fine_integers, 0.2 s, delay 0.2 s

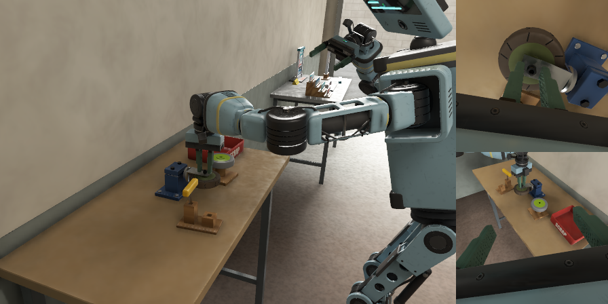R 384 -55 416, 37 83 -41, 92 -27 28, 110. L 544 443 111, 0 0 -100, 94 35 0, 22. Base. Camera -107 1252 593, 53 -76 -38, -81 -58 3
38448,-5479,41564,-17314,-15513,-13672,11000,54381,44315,11074,17832,25835,-19,2240,0,0,0

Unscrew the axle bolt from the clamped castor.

38445,-5479,41576,-17313,-15513,-13674,11000,54370,44307,11061,27497,15232,73,2240,10,13,1
